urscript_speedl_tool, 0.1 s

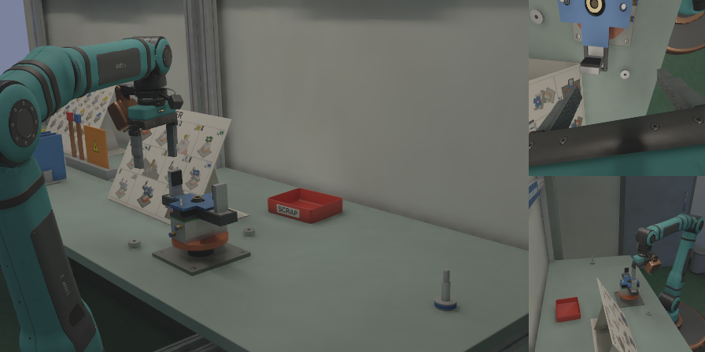R -255 360 1519, -1 100 0, -52 0 -86, 105. Camera 584, -1 26 96, 100 4 0

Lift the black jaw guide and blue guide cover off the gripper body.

speedl(in_tool([0.221, 0.021, 0.123, 0.00, -0.04, -1.21]), a=5)
rq_move(11)
